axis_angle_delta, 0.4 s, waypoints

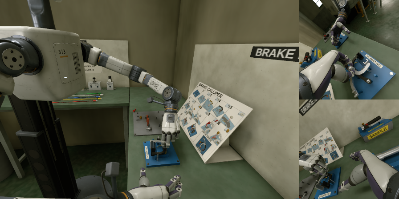R 538 -264 84, 18 91 -36, 98 -20 0, 96, tips 15 -12 123, 21 106 124, 4 106 125, -13 107 122, -28 104 102. L 565 -80 65, 0 0 -100, 6 100 0, 10, tips 20 -35 123, 24 -61 125, 5 -58 124, -10 -40 59, -21 -40 53. Base. Camera 520 -575 474, -6 93 -37, 100 8 2

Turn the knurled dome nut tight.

right position: 0.0 0.0 0.0; index: 0.0 0.0 0.0; ring: 0.0 0.0 0.0
left position: 0.0 -0.1 0.0; rotation: -0.01 0.00 -1.00 35.0; gripper: 0.0; thumb: -0.7 -1.3 -0.5; index: -0.2 1.1 -0.4; middle: 0.1 0.5 -0.2; ring: -0.1 -0.2 -0.2; little: 0.0 -0.1 -0.2
base: 0.0 0.0 0.0
